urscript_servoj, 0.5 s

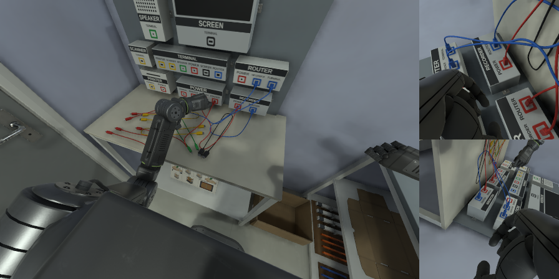R joints -18 65 26 118 99 -40 -103, 502 -361 1055, 90 -8 -42, 9 100 0, 13, tips 15 22 90, 15 57 91, 6 36 62, -8 34 55, -18 33 50. L joints 16 16 3 116 34 -61 -83, 596 243 1002, 84 31 -44, -36 93 -5, 13, tips 14 -22 90, 14 -57 92, 6 -36 62, -8 -33 55, -18 -33 50. Torso joints 732. Base. Head 21 52. Camera 123 25 1395, 57 22 -79, 35 -94 0
servoj([-0.3152, 1.1408, 0.4474, 2.0598, 1.7342, -0.6915, -1.7998]) # right
rq_move(214) # right
set_thumb([0.015, 0.022, 0.090]) # right
set_index([0.015, 0.057, 0.091]) # right
set_middle([0.006, 0.036, 0.062]) # right
set_ring([-0.008, 0.034, 0.055]) # right
set_little([-0.018, 0.033, 0.050]) # right
servoj([0.2736, 0.2854, 0.0479, 2.0185, 0.6008, -1.0622, -1.4483]) # left
rq_move(215) # left
set_thumb([0.014, -0.022, 0.090]) # left
set_index([0.014, -0.057, 0.092]) # left
set_middle([0.006, -0.036, 0.062]) # left
set_ring([-0.008, -0.033, 0.055]) # left
set_little([-0.018, -0.033, 0.050]) # left
set_torso([0.732])
set_base([0.000, 0.000, 0.0000])
set_head([0.3580, 0.9080])

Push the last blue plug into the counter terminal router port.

servoj([-0.3154, 1.1417, 0.4481, 2.0605, 1.7335, -0.6914, -1.7980]) # right
rq_move(213) # right
set_thumb([0.015, 0.021, 0.090]) # right
set_little([-0.018, 0.033, 0.049]) # right
servoj([0.4327, 0.3429, 0.1567, 1.6737, 0.5531, -1.1215, -1.3614]) # left
set_thumb([0.014, -0.021, 0.090]) # left
set_index([0.014, -0.057, 0.091]) # left
set_little([-0.017, -0.033, 0.049]) # left
set_base([0.000, 0.000, -0.0001])
